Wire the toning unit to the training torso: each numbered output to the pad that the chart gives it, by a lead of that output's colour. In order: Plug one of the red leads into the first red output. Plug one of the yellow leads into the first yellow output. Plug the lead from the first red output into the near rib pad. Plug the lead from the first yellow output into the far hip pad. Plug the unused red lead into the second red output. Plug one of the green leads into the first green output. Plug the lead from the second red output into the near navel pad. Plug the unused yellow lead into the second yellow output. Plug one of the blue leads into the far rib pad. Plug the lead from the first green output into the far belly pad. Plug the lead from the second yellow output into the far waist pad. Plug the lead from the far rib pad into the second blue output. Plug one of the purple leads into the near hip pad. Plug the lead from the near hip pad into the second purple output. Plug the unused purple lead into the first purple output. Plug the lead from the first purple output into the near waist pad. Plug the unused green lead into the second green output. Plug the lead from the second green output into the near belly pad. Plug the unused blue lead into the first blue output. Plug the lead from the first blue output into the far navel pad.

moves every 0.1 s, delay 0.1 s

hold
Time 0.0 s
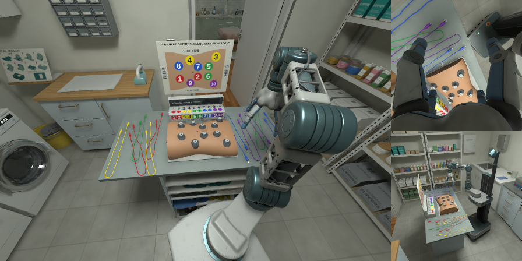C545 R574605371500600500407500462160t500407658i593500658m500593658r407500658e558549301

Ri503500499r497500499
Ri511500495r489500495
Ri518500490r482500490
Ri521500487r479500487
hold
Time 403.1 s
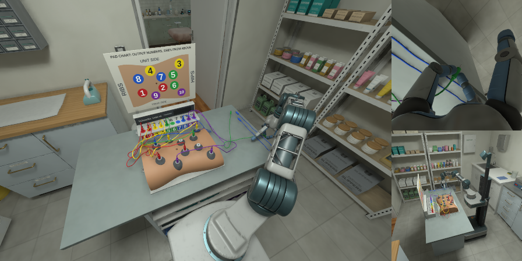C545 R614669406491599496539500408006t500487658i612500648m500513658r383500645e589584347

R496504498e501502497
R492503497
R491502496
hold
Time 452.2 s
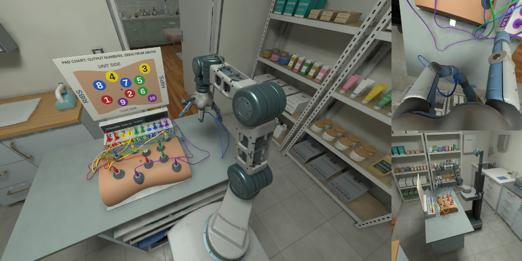C545 R500618392500600500504500600004t500489656i608500651m500512657r403500656e533552330

R432505515501475500500
R432505515501476500500e455519528
R434506515501478501500e452521529
R438507514500482501500e454522526
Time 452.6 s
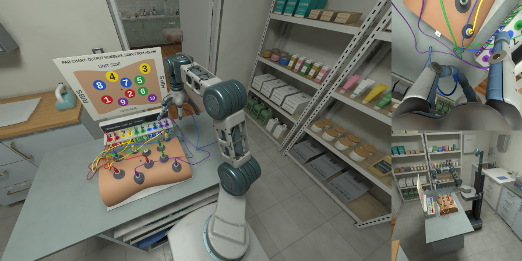C545 R471620398500600500468500595004t500489656i608500651m500512657r403500656e512560342

R441507513500486501500e454520522
R444507512501488500500e449517516
R444507512501490500500e443518510
R443506511501491501500e441528512
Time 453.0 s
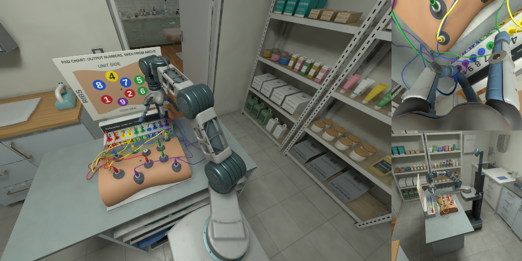C545 R446623403500600500449500586004t500489656i608500651m500512657r403500656e489568350

R447508511501491501500t500517490i501500499m500470479e444539515
R464516509501494500500
R481524505501497500500
R494527502
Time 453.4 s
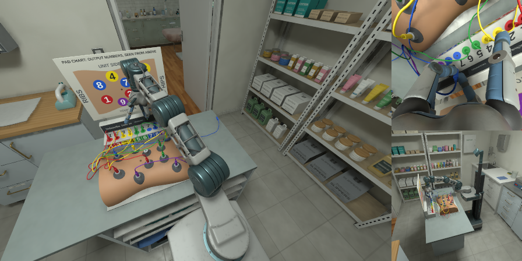C545 R427629407500600500440500580004t500489656i609500651m500512657r403500656e474580354

R498528502
R496522501502498499500e483494487
R498515497504495496500t500518489m500471480e464490473
R500512491506494494500e462492472
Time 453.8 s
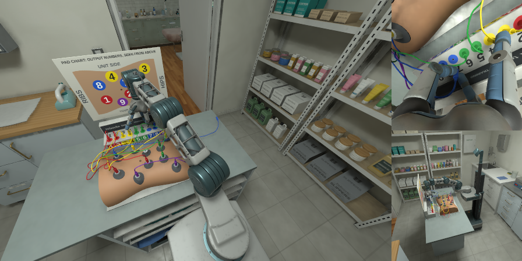C545 R424638408500600501437499578004t500489656i609500650m500512657r403500656e466580350

R505509488506493494500e480483473
R508504488504490495500e501475477
R506500489502492497500
R502500495t500517490m500472482
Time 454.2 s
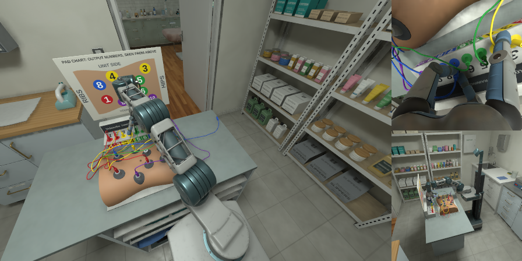C545 R427641404506599508428499569004t500489656i609500650m500512657r403500656e464573342

Rt500511494m500480489r501500501
Rt500508496m500486492
hold
hold
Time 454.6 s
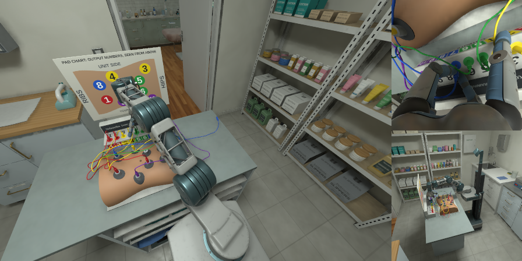C545 R427641404507599508427499569005t500488657i609500650m500513658r403500657e464573341

R502503501499500504500m500485492r499500499
R504505501498500508500
R505504501t500509495m500484491
R502504500499501503500t500511494m500481489
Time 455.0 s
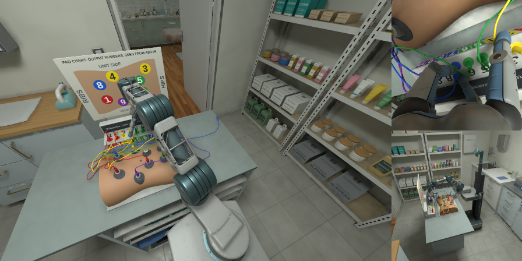C545 R428643404501600507427496569006t500488657i609500650m500513658r403500656e469569342

R498504499t500510495m500483491
R500502500t500508496m500485492
R501502501t500509495m500484491
hold
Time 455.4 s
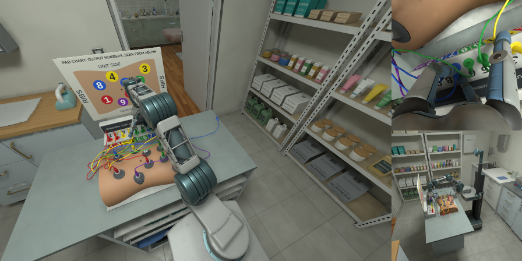C545 R428644404500600507428495569005t500488657i609500650m500513658r403500656e470569342

Rt500511494m500481489
Rt500513493m500478487
Rt500516491m500474484
R500502500t500517490m500472481
